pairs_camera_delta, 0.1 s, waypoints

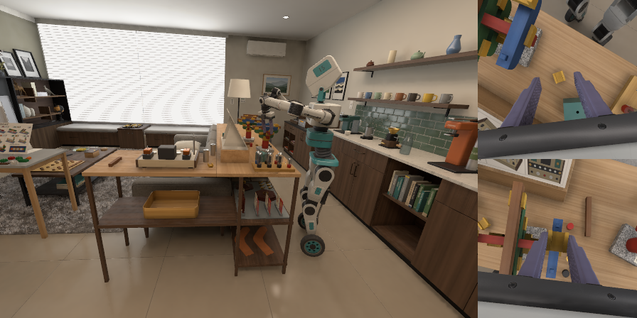R 217 -374 1928, -44 88 19, -22 -31 92, 33. L 234 -218 1686, 17 85 50, 70 25 -67, 58. Base. Camera 517, 5 -95 -31

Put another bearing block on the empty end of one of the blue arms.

R: position x=+0 y=+0 z=-1 rotation rx=+0.0 ry=+0.4 rz=+0.1 grip=-12 | L: position x=-4 y=+77 z=+26 rotation rx=+3.7 ry=-6.4 rz=-4.9 | base forward=+1 left=+0 turn_left=+0.0
